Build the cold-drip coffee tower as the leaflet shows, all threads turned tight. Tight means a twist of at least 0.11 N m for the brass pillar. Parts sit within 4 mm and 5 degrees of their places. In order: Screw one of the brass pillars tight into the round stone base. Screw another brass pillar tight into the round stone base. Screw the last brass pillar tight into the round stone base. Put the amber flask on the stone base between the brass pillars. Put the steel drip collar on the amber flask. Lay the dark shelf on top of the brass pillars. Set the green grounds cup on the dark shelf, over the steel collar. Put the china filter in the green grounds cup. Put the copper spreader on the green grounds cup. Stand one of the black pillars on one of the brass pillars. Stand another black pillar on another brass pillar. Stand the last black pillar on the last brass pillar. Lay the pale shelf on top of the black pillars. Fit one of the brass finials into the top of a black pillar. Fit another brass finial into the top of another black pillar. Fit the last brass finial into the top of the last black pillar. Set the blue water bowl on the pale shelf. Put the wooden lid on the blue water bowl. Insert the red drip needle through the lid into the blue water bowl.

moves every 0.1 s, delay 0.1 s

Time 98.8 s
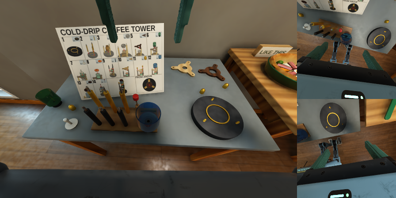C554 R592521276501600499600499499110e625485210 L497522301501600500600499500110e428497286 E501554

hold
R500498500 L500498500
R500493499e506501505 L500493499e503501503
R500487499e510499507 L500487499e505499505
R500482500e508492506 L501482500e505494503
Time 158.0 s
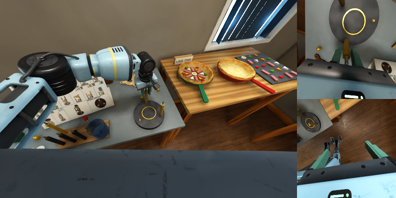C554 R592525292500600499600500499110e629493229 L495617345500600501420501440029e431546305 E501554

L500501500500442500500e501499501
L500500500500442500500
L500499500500441500500e502497501
L500500500500445500486
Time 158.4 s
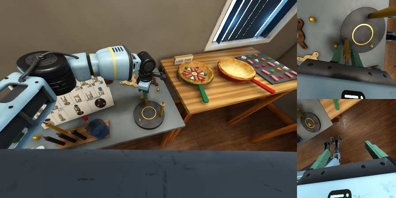C554 R592524292500600499600500499110e629493229 L495617345500600500495500400029e431545305 E501554

L500500500500466500500
hold
hold
L499501500500504500500
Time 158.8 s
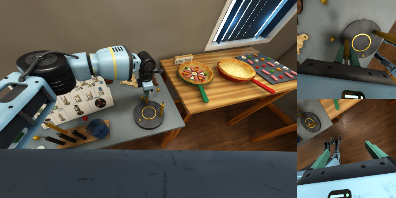C554 R592524292500600499600500499110e629493229 L495617345500600501524501403018e431545305 E501554

L499501500500524500496
L500501500500546500500e501500500
L500501500500557500500
L499501500500559501500
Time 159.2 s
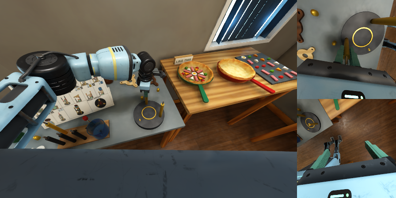C554 R592525292500600499600500499110e629493229 L495617345500600500469501405018e431546305 E501554

L499501500500559501500e501500500
L499501501500558500500
L500501501500558500500
L500501501500558500500e501500501
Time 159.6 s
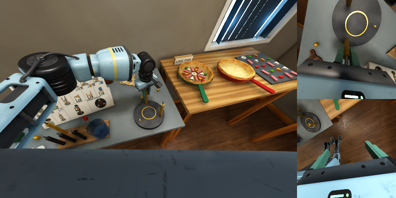C554 R592525292500600499600500499110e629493229 L494617345500600500407500464018e430547305 E501554

L500501501500558500500
L500501501500559500500
L500501500500560500500e500500500
L500501500500555500507
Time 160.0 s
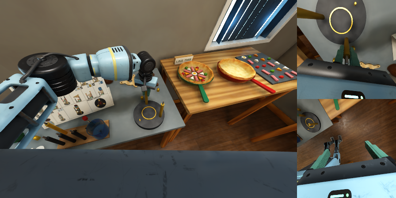C554 R592524292500600499600500499110e629493229 L495617345500600500412500548018e431546304 E501554

L500500500501535500505
L500500500500512500510
hold
hold
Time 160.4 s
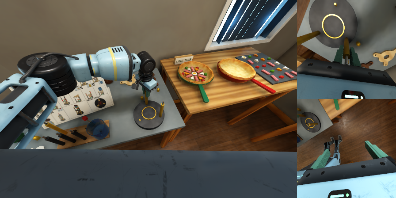C554 R592524292500600499600500499110e629493229 L495617345500600500431500573028e431547304 E501554

hold
L500500500
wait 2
E508499
E531497
E557494
E573493
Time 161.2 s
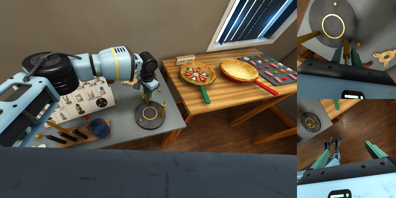C553 R596524286500600499600500492110e628493220 L502617344500600500436500577028e436547309 E504553

E567494
E544496
hold
hold
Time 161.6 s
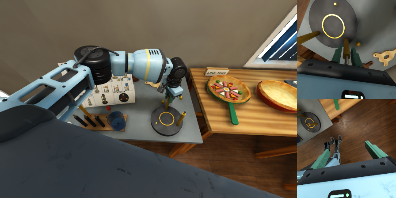C552 R607525258500600499594500467110e621493187 L531617339500600500458500591028e458547322 E519552

hold
hold
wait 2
L500487500
L500472500
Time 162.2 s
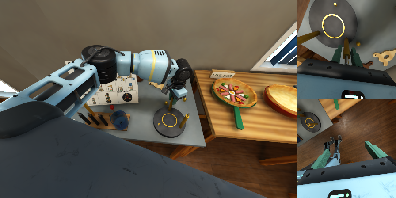C552 R607525257500600499594500466110e621493185 L533617339500600500460500592028e459546323 E520552

L500462500e497477501
L498459499500499500500e495474500
L490462499500493500500
L478468499500484500500
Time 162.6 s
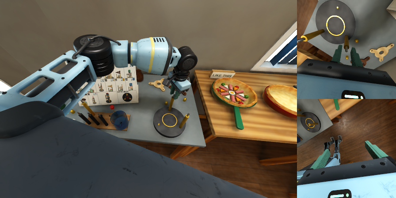C552 R607525257500600499594500466110e621493185 L532601339500600501458499591028e456537324 E520552

L460483498500470500500
L447493498500459500500e448491506
L440500497499454500500e441492502
L438500496499453500510
